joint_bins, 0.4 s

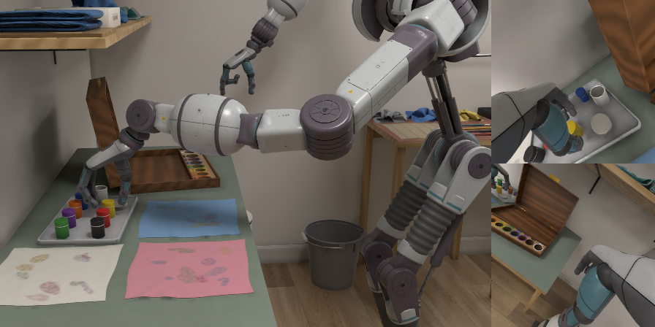R joints 11 124 -31 123 35 -9 81, 519 -528 209, -1 0 -100, 100 9 -1, 62, tips 21 2 153, 21 114 155, 8 55 93. L joints 72 30 -51 69 38 -59 26, 925 221 53, 0 1 -100, -100 8 0, 46, tips 21 -25 153, 30 -91 155, 6 -91 155. Torso joints 498. Base. Camera 712 1601 553, -10 -95 -29, -99 11 0

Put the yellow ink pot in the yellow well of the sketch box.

128 128 128 128 128 128 128 133 128 128 128 128 128 128 128 128 128 128 128 128 128 128 128 128 77 128 124 128 128 133 128 129 132 128 128 128 128 128
